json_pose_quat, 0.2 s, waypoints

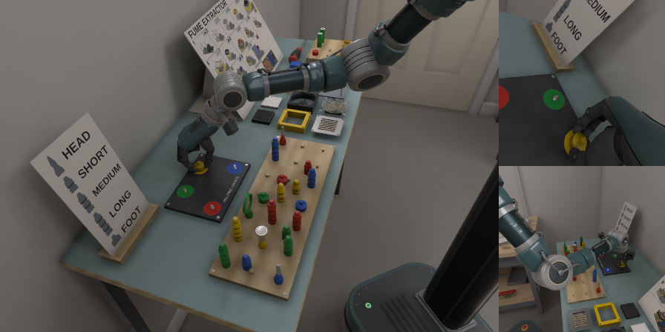R 554 -401 845, 0 -1 -100, 99 -16 0, 17, tips 15 29 124, 24 61 125, 6 62 125, -10 40 62, -21 39 56. Base. Camera 639 293 1487, -22 -69 -69, -93 36 -7
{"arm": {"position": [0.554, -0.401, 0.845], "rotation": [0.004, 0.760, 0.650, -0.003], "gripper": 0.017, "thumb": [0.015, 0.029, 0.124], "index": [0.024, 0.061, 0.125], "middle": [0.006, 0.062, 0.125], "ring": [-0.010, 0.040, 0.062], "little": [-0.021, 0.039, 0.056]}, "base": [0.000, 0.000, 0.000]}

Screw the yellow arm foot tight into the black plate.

{"arm": {"position": [0.555, -0.402, 0.845], "rotation": [0.003, 0.811, 0.585, -0.004], "gripper": 0.003, "thumb": [0.017, 0.053, 0.116], "index": [0.022, 0.049, 0.121], "middle": [0.006, 0.051, 0.120], "ring": [-0.010, 0.040, 0.059], "little": [-0.020, 0.039, 0.054]}}
